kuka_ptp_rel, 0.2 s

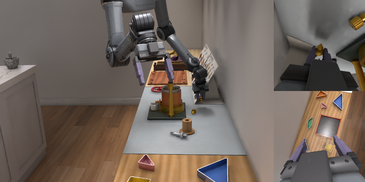R joints 4 7 39 115 14 -90 -9, 407 -597 475, 39 -38 -84, -69 -72 0, 94. L joints -6 26 -30 69 -6 -68 -21, 269 385 65, -11 41 -91, -85 -52 -13, 27. Torso joints 729. Base. Camera 823 -1509 758, -45 84 -30, 89 46 -5

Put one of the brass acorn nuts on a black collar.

R: PTP_REL {A1 0.04, A2 0.03, A3 -0.05, A4 -0.04, A5 0.01, A6 0.01, A7 0.04}
L: PTP_REL {A1 -2.76, A2 2.60, A3 -2.57, A4 8.39, A5 5.92, A6 0.03, A7 4.05}
L: GRIP(0.0)
